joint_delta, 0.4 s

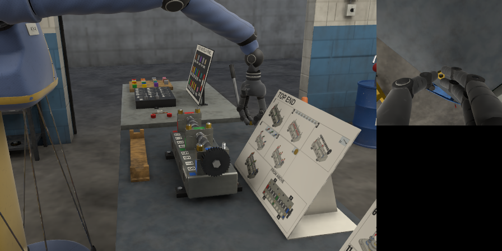R joints 96 2 -125 53 -63 24 14, 982 12 73, 1 0 -100, -68 74 0, 4, tips 0 -14 176, 15 13 177, -15 12 178. Torso joints 743. Base. Camera 561 -1335 513, 10 94 -31, 99 -11 -2

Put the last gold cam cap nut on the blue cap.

R549579486631521483360496t500505498i500495498m500496498 B500500500
